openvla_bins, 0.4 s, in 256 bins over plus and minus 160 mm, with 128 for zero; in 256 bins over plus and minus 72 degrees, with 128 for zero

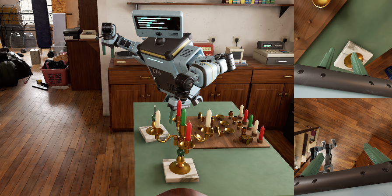R -302 -336 2053, -1 93 38, -63 -30 72, 110. L 144 114 1337, -17 92 34, -80 7 -59, 46. Base. Camera 702, 1 -93 -38

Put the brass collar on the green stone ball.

128 128 128 128 128 128 255 187 130 160 120 118 111 106 128 128 128
